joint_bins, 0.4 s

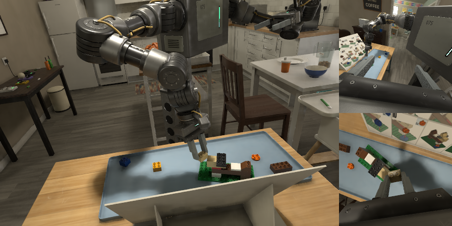R joints 82 80 -107 115 -54 -17 -51, 406 -489 128, 23 4 -97, -15 -99 -8, 31. L joints 60 33 -40 115 -67 43 -120, 376 53 438, -51 -83 -22, -84 54 -6, 110. Torso joints 836. Camera 743 -934 568, -64 62 -46, 73 68 -10

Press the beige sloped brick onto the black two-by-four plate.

131 114 133 118 121 148 81 50 128 128 128 128 128 128 128 255 128
